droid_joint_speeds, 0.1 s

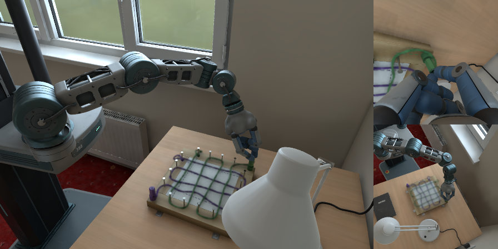R joints 42 -85 73 39 46 47 32, 720 134 91, 46 -25 -85, 74 -43 52, 0, tips 0 24 125, 9 0 157, 0 -17 91, -8 0 157. Torso joints 503. Base. Camera 670 -543 665, -21 79 -57, 97 25 0

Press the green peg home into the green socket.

[-0.01, 0.01, 0.05, -0.01, -0.03, -0.03, 0.04, 1.00, 0.000, 0.000, 0.000, -0.017, 0.000, -0.014, 0.000, 0.000, 0.000, 0.005, 0.000, -0.009, -0.001, 0.000, 0.000, 0.00]
